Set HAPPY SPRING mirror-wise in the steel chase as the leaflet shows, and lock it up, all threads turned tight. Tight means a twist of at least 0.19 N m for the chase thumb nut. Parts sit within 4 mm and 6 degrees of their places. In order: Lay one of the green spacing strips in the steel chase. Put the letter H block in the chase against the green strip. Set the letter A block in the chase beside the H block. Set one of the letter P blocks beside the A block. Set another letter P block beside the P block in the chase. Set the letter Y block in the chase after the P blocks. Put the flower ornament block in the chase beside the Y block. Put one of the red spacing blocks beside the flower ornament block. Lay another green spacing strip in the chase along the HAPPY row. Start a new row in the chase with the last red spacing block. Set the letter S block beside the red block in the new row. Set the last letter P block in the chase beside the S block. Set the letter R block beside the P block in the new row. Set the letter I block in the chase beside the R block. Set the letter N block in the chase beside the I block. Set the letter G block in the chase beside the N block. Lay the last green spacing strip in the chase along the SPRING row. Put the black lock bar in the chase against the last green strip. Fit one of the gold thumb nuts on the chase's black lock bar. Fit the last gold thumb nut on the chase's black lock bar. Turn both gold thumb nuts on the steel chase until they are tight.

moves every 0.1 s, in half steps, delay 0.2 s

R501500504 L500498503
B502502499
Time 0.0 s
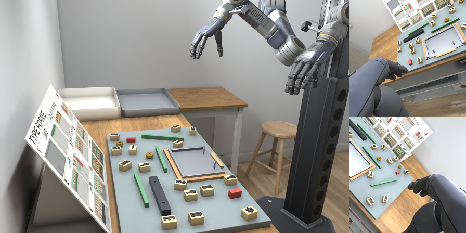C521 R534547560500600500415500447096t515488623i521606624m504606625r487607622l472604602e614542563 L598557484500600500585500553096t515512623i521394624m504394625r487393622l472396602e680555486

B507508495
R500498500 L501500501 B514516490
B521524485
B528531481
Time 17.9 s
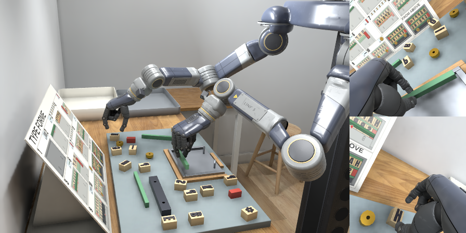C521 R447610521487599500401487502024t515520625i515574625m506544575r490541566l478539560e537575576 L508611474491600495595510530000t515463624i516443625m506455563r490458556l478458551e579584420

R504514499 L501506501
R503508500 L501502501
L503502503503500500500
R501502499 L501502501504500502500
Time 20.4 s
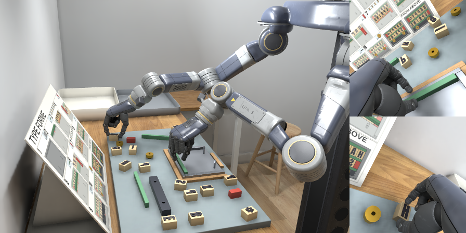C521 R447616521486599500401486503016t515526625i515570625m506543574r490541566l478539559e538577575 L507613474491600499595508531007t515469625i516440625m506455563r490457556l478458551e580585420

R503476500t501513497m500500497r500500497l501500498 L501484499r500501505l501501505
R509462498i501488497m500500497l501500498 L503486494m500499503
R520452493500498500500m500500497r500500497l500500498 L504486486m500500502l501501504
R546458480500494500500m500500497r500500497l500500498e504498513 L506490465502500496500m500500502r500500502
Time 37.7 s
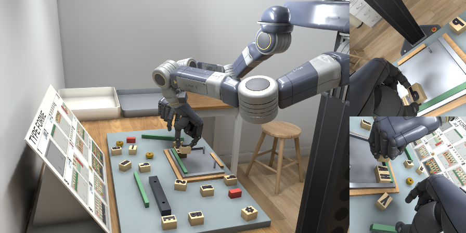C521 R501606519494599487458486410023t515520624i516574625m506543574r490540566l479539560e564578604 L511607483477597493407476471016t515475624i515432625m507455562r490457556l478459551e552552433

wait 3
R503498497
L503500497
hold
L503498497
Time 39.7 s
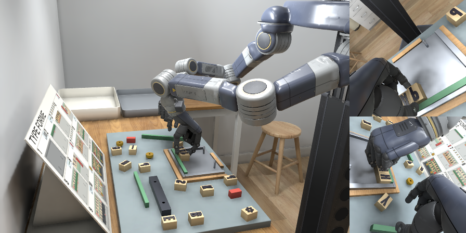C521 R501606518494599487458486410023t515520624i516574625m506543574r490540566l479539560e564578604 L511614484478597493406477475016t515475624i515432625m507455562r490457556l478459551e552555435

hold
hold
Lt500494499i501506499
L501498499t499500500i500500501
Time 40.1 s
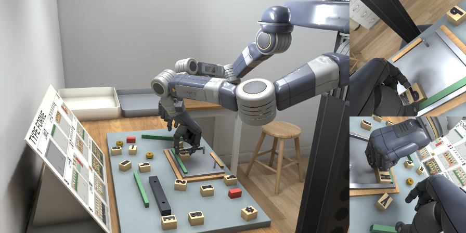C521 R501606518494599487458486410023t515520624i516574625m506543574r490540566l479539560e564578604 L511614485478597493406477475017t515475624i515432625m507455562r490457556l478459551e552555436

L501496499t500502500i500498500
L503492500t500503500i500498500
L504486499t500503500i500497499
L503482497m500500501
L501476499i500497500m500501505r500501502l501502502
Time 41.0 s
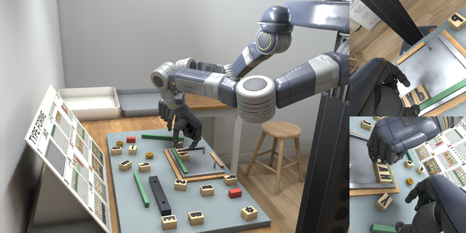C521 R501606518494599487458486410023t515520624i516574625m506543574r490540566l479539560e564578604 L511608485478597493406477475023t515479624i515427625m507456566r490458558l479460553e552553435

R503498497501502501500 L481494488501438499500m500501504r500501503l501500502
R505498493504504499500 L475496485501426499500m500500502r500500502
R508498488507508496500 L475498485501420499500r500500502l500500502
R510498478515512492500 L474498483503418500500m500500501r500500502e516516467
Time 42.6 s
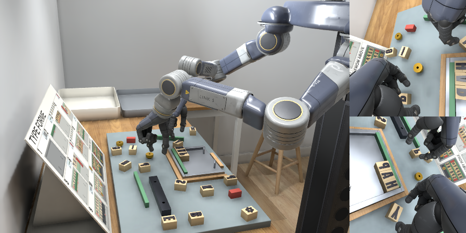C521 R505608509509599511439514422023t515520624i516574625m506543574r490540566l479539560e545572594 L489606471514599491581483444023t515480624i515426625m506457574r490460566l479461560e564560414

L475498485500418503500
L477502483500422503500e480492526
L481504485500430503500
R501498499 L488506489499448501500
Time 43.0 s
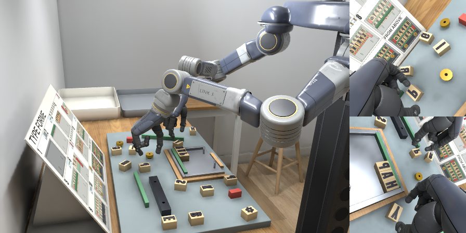C521 R505608509509599511439514422023t515520624i516574625m506543574r490540566l479539560e545572594 L483606468515599500599485501023t515480624i515426625m506457574r490460566l479461560e562560417

L493506493500468500500
L499502496500486500500
L501500499
hold
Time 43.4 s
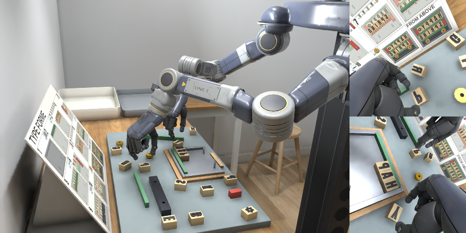C521 R505608509509599511439514422023t515520624i516574625m506543574r490540566l479539560e545572594 L479608466513599505593486534023t515480624i515426625m506457574r490460566l479461560e559559422

hold
L503508500
L503520500499498501500
L503528500
L503528500
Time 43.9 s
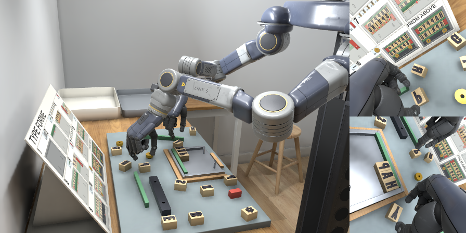C521 R505608509509599511439514422023t515520624i516574625m506543574r490540566l479539560e545572594 L479608466513599505593486534023t515480624i515426625m506457574r490460566l479461560e559560422

L503522500
L503516500
L501510499
hold
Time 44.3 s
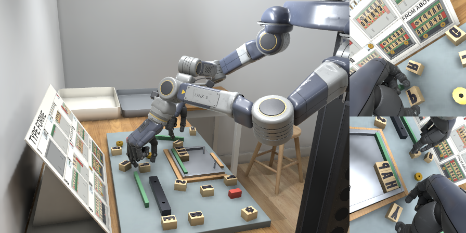C521 R505608509509599511439514422023t515520624i516574625m506543574r490540566l479539560e545572594 L480614466513599505593486535023t515480624i515426625m506457574r490460566l479461560e560562423

L503500500
hold
hold
hold
Lt500496500i500505500
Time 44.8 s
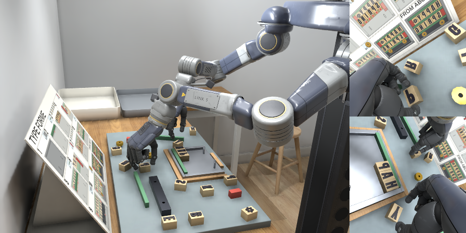C521 R505608509509599511439514422023t515520624i516574625m506543574r490540566l479539560e545572594 L480616466513599505593486535023t515480624i515426625m506457574r490460566l479461560e560563423

hold
Lt500496500i500505500
Lt500497500i500505500
Lt500499500i500502500
Lt500495499i500506498m500500499r500500499l500500499
Lt500490498i501510497m500500497r500500497l501500497
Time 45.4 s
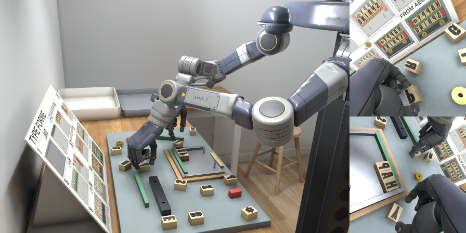C521 R505608509509599511439514422023t515520624i516574625m506543574r490540566l479539560e545572594 L480616466513599505593486535018t515476624i515431626m506457574r490460566l479461560e560563423

Lt501488497i502512497
L501494499t501487497m500500497r500500497l501499497
L501484499m500500497r500500497l501500497
L503470500500502500500i501512497m500500497r500500497e495482494
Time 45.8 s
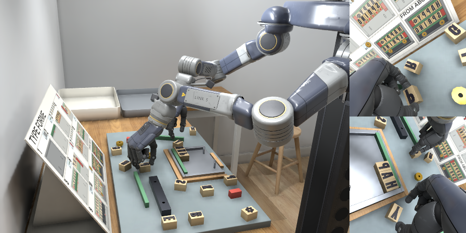C521 R505608509509599511439514422023t515520624i516574625m506543574r490540566l479539560e545572594 L480616466513599505593486535016t515475624i516432625m506456571r490460563l479461557e560563423

L506456500500506500500t501489498m500500497r500500497l500500498
L510454502500518500500
L515466502501536499500m500500497r500499497l500500498
L521482505501554499500
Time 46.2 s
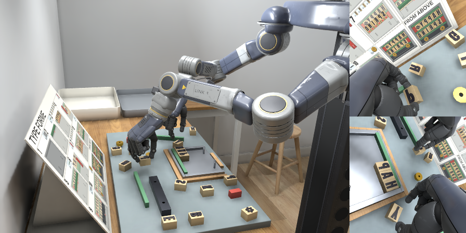C521 R505608509509599511439514422023t515520624i516574625m506543574r490540566l479539560e545572594 L480609466513599504594486532016t515475624i515432625m506456568r491460560l479460554e559560422

L525492507500568497500m500500497l500499498e520500468
L529498509500576497500e517498471
L532500509500578497500m500499498r499499499
L532500509500578497500
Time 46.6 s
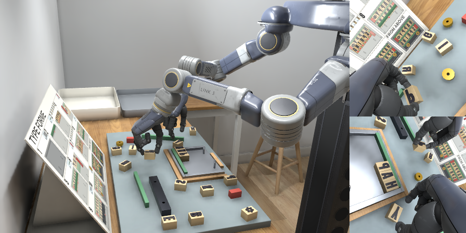C521 R505608509509599511439514422023t515520624i516574625m506543574r490540566l479539560e545572594 L484605467515599498598485489016t515475624i515432625m506456565r491459557l479460552e562559416

L531498510499578499500m500499499r499499499l500499499
L532498509499580499500
L532498509499580499500
L532500509499578499500r500498499e490492509
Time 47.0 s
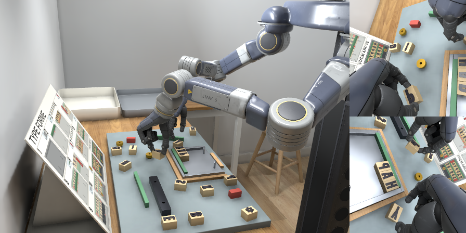C521 R505608509509599511439514422023t515520624i516574625m506543574r490540566l479539560e545572594 L491606469513599488575483436016t515475624i515432625m506455563r490458556l478459551e565560412

L532500509497578500500e484486512
L532498509497580500500e482488519
L532498509497580500500e480488523
L532498509497578500500e479486524
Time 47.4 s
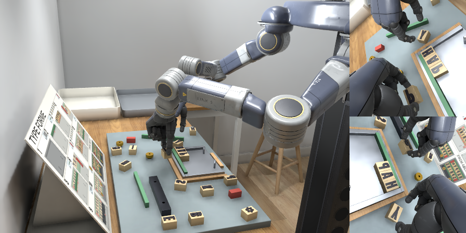C521 R505608509509599511439514422023t515520624i516574625m506543574r490540566l479539560e545572594 L497606471504598481526481405016t515475624i515432625m506455563r490457556l478458551e564559413

L534500507497578500500e479486524
L532500506497578500500e480486526
L532498506497578500500e482486527
L534498507499578501500e483484523
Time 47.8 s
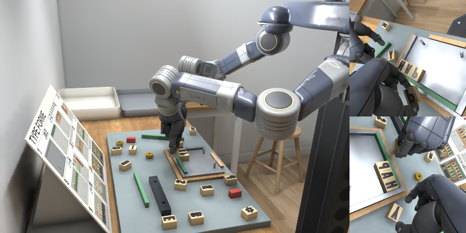C521 R505608509509599511439514422023t515520624i516574625m506543574r490540566l479539560e545572594 L503606473492598480468479408016t515475624i515432625m506455563r490457555l478458551e560556418

L534498505499578501500
L531502504497576503500
L528504504499570501500
L524506503499554501500
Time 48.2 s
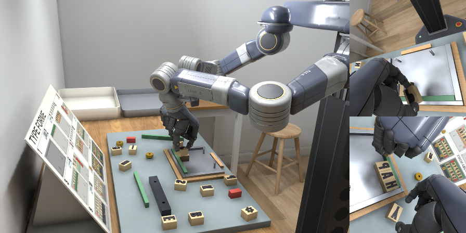C521 R505608509509599511439514422023t515520624i516574625m506543574r490540566l479539560e545572594 L510605474481597487422477442016t515475624i515432625m506455563r490457555l478458551e556553422

L515508502499536501500
L510506502500520500500
hold
hold
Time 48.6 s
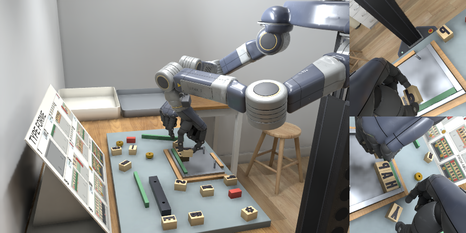C521 R505608509509599511439514422023t515520624i516574625m506543574r490540566l479539560e545572594 L513607475477597493407476472016t515475624i515432625m506455563r490457555l478458551e555553425

hold
R504510499 L501508499500500500500
R504520499 L501516499499502499500
R501528499 L501520501
R500528500e506506500 L501520501
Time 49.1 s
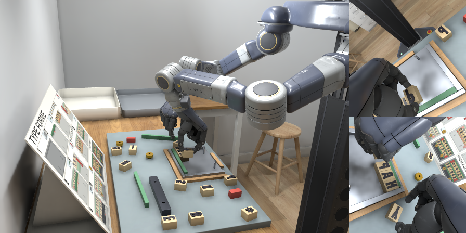C521 R505609509509599511439514422023t515520624i516574625m506543574r490540566l479539560e546572594 L514608476477597494406476475016t515475624i515432625m506455563r490457555l478458551e555554425

R503524500 L501520501
R503516500501500501500 L499516501
R503508500 L499510501
L501506501
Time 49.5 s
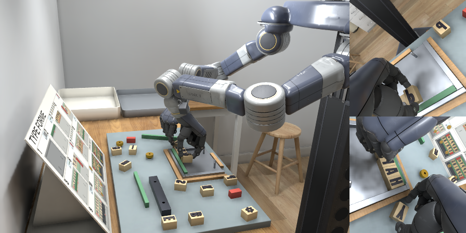C521 R505615509509599511439514422023t515520624i516574625m506543574r490540566l479539560e547574594 L513613476478597494406477476016t515475624i515432625m506455563r490457555l478458551e555555427

R501500499 L501504501
Le499496501
hold
Lt501487497
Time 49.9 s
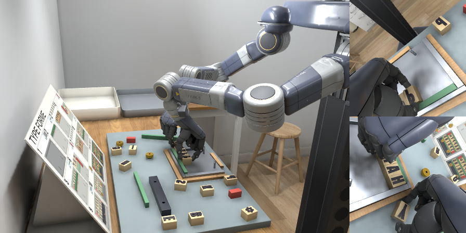C521 R505616509508599511439514422023t515520624i516574625m506543574r490540566l479539560e548575594 L513614476478597494406477476016t515475624i515433625m506455563r490457555l478458551e555556428

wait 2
Rt500504500i499496500 Lt501494499i501506499
L503498500t500501500i500501500
Rt500504500i500496500 L503496500t500502500i500498500
Rt500504500i500495500 L501492499t500502500i500497500
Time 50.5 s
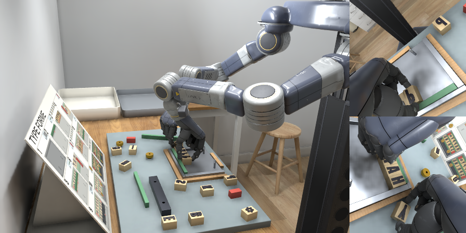C521 R505616509508599511439514422021t515522624i515572625m506543574r490540566l479539560e548575594 L513614476478597494406477476017t515476624i516432625m506455563r490457555l478458551e555555428

Ri500495500 L501486499t500503500i500496500
Rt500501500i500498500 L503482500
Rt500505499i501494499m500500499r500500499l500500499 L504476499i500498500m500501505r500502504l500501504
R503498500t501511497i502490497m500500497r500500497l501500497 L503472497500498500500i500499500m500500506l500501503
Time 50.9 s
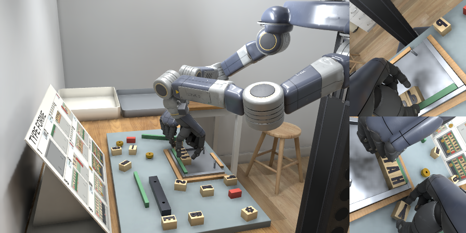C521 R505616509508599511439514422017t515524624i515569626m506543574r490540566l479539560e548575594 L513612477477597494406477476022t515479624i515429625m506455563r490457555l478458551e555555428

R503490500t501512497i502488497 L505476493500490500500i500499500m500500506r500502507l501502506
R503478500500498500500t501513497i501487497m500500497r500500497l501501497 L509484486501480499500m500500506r500500504l500501503
R503462494500494500500i501487497m500500497r500500497l501500497 L517490474506462497500m500501505r500500502l500500503e521506457
R505452490500486500500m500500497 L522492461507444496500m500501504r500500502l500500502
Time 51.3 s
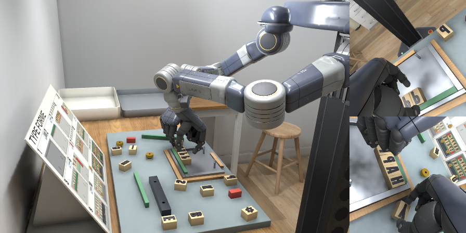C521 R505615509508599511439514422015t515525624i516568625m506543571r490540563l479539557e548574594 L513607476478597493407477471024t515480624i515427625m506456569r490459561l478460556e555553426

R508460479501468499500m500500497r500500497l500500498 L527494452507430496500r500500502
R510476469503450500500 L530498449510424496500r500500502
R512488460504434499500m500500497r500501497l500501498 L531500448511422498500r500500502l501500501
R514496455504424499500 L530500446510422499500e587540435
